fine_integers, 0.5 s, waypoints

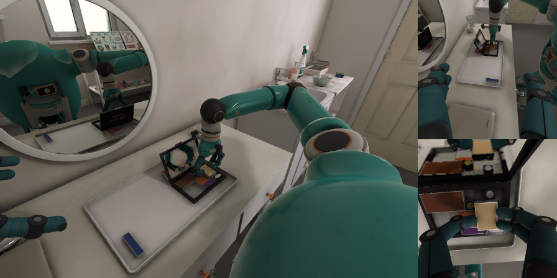R 427 -255 811, 7 -4 -100, -9 -100 3, 29, tips 0 -24 129, 12 21 131, -12 21 131. L 429 169 1055, 7 -84 -54, -100 -3 -8, 126, tips 0 75 145, 12 -74 147, -12 -74 147. Base. Camera 125 177 1266, 49 -70 -52, -80 -59 4
42699,-25470,81129,30992,-1426,1142,2878,0,-2446,12923,1152,2140,13069,-1152,2144,13060,42877,16950,105542,16329,-16538,9723,12610,0,7515,14544,1152,-7409,14653,-1151,-7409,14653,0,0,0

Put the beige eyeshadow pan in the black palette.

42564,-25407,80541,31134,-1438,777,1430,0,-1943,12690,1152,1672,12910,-1152,1666,12855,42871,16940,105546,16328,-16539,9723,12610,0,7516,14544,1152,-7410,14652,-1151,-7410,14652,0,-1,0
